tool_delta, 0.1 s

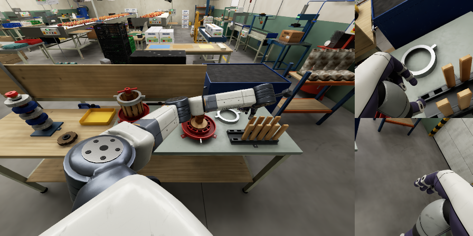R 612 100 -122, 0 100 0, 76 0 65, 96, tips 15 -12 123, 21 106 124, 4 106 125, -13 107 122, -28 104 102. L 378 434 499, 25 97 0, 1 0 -100, 15, tips 15 -26 124, 15 -68 126, 6 -43 74, -10 -41 66, -21 -39 60. Head 50 43. Camera 648, 0 68 74, 100 0 0

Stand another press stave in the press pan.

R500500500500500500500 L521517526500500501499t500500500i500500500m500500500r500500500l501500499 E499500
